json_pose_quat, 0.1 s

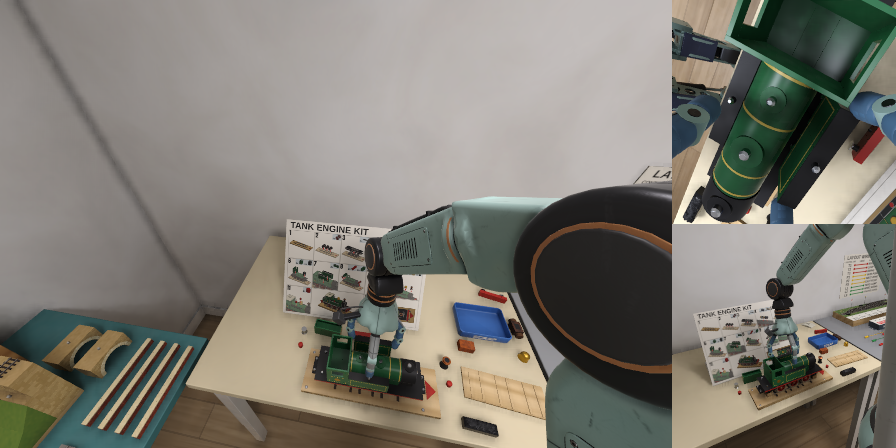R 331 182 133, -26 2 -97, 96 -7 -26, 98, tips 0 -55 149, 50 27 148, -51 27 147. Base. Camera 58 223 716, 77 12 -63, 16 -99 0
{"arm": {"position": [0.331, 0.182, 0.133], "rotation": [0.096, -0.725, -0.676, 0.088], "gripper": 0.098, "thumb": [0.000, -0.055, 0.149], "index": [0.050, 0.027, 0.148], "middle": [-0.051, 0.027, 0.147]}, "base": [0.000, 0.000, 0.000]}

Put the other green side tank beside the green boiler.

{"arm": {"position": [0.328, 0.185, 0.130], "rotation": [0.103, -0.724, -0.676, 0.089], "gripper": 0.082, "index": [0.043, 0.026, 0.148], "middle": [-0.044, 0.026, 0.148]}}
